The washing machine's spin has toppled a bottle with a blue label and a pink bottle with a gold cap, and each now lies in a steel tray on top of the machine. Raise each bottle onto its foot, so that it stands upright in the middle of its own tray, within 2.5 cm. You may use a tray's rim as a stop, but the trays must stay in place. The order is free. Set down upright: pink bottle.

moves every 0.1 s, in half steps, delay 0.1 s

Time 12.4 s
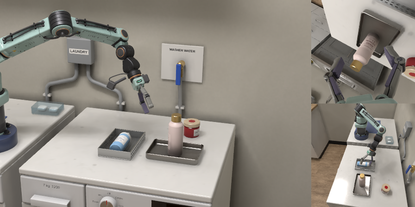C521 R496655638538581455480555581073e430587635

R462508517479472539500
R462510515481472539500
R462510517483470539500
R462514515485470540500
R462516515485470540500
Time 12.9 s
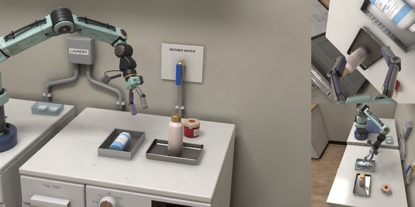C521 R489657641526583450450556566065e430587642

R464518515487470540500
R466520514487470540500
R467522512489470540500
R469524510491470541500
R473524508491470541500
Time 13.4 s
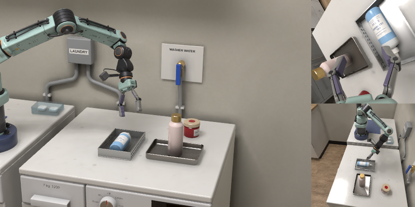C521 R481661644514584447424543549065e431588647

R477524507493470541500
R482526504495472537500
R486526500496474533500
R492524497497480527500
hold
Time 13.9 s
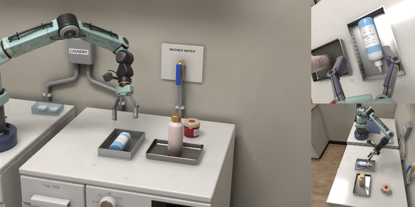C521 R477666645502584445407522530065e433592651

R498508498499494508500
hold
hold
hold
R499524496
R497548492
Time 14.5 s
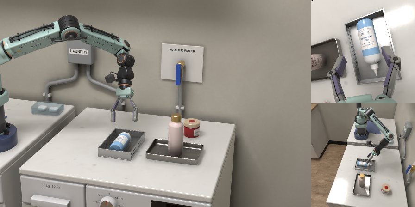C521 R477668645500583445405517526065e433594652

R496568488
R496572488
R496568488
R496562488
R498550488500498500500
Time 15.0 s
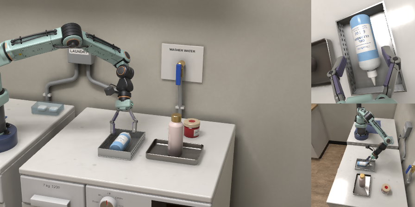C521 R476679643500583445405517526065e436601650

R499538490
R499524494
hold
hold
R500500500500500500470
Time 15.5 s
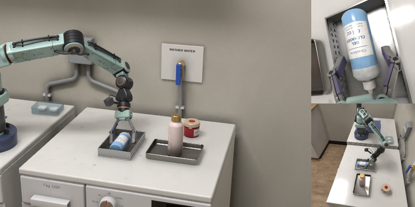C521 R476686641500583445405517526065e437605649

R500500500
hold
hold
hold
hold
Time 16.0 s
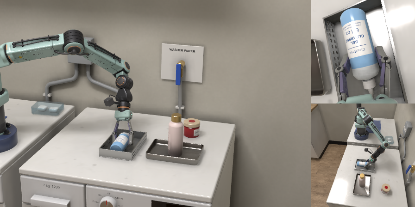C521 R476686641500583445405517526042e437605649

hold
hold
R500488500500500498500
R500470500501500494500
R500446500500496486500
R502428500499494476500
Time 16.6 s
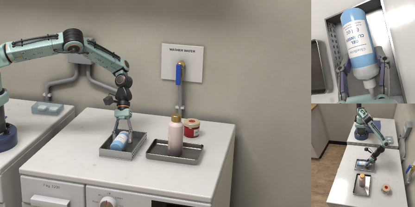C521 R476684641502583445405519526042e436604649

R500420500498490466500
R500420500499490458500
R500434500500488454500
R500450500502490451500
R500472500510506450500
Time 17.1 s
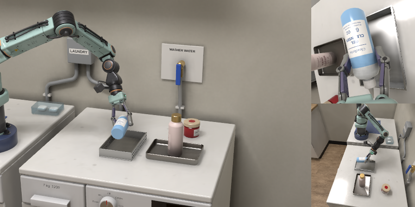C521 R476670641526579445412542519042e431589642

R500486500518526449500
R500496500531546446500
R500498500539558439500
R500498500548566433500e498498484
R500498500553572429500e498500486
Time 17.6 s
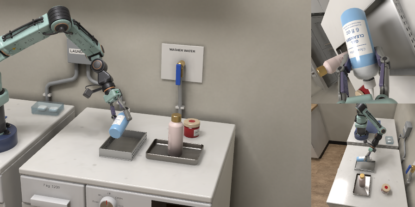C521 R476667641543574449440566545042e429585638

R500498502559572428500e498500484
R500500502561572428500
R500500500564570431500
R502500500562566436500
R500498500559558444500
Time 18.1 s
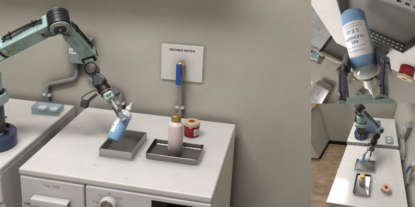C521 R476667641555569453505553585042e429585635

R500500500554548451500
R500502502545526456500
R500506500535504457500
R500512500525488460500
R500516500522482465500
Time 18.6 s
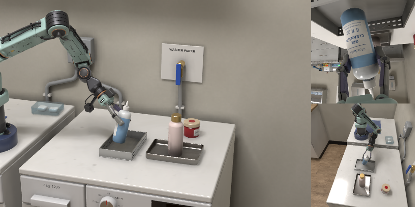C521 R476668641568563462537516592042e429586630

R498518502517484472500
R498514502514488480500
R498508502508492487500
R500504500
hold
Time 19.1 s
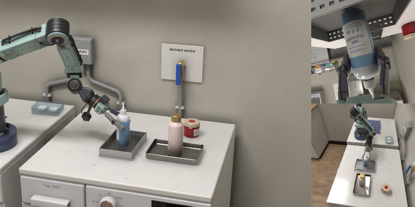C521 R476670642581553475530500596042e429591626

hold
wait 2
R500502500
R500506500
R500510500
R500512500
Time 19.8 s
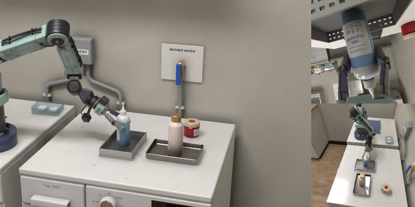C521 R476671641581553475529500596042e430592625

R500512500
R500510500
R500508500
R500500500
hold
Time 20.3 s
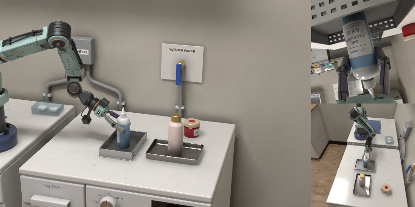C521 R476673641581552475529500596042e430593625

hold
hold
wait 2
R500498500500500500531
hold
hold
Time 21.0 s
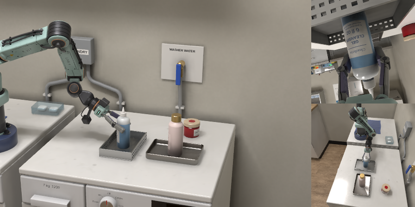C521 R476673641581553475529500596042e430593625

hold
hold
hold
R494490503500500500520
R484470504
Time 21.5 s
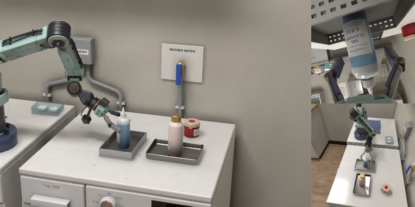C521 R476672641581553475529500596075e430593625

R473438510
R461410511
R457386514
R455376512
R459380511
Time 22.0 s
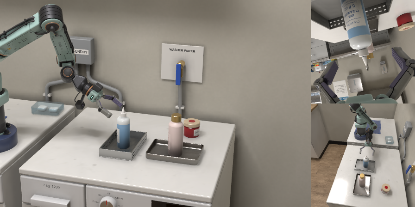C521 R470658643581553475529500596092e425582627

R467396508
R479424507
R488456504
hold
hold
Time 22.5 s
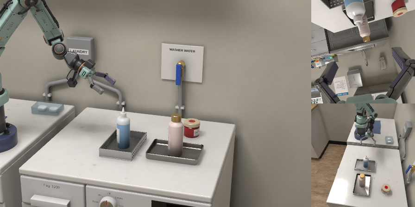C521 R465641645581553475529500596092e409564628

hold
hold
hold
hold
hold
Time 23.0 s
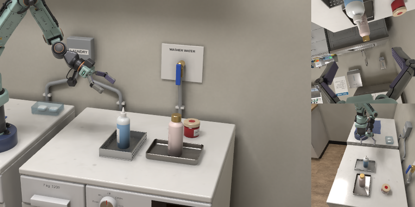C521 R465640645581553475529500596092e408563628

hold
hold
hold
hold
hold
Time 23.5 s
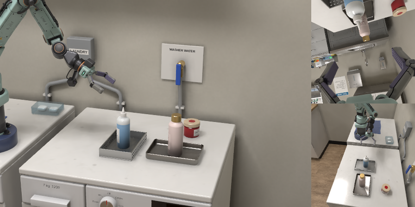C521 R465640645581553475529500596092e408563628

done
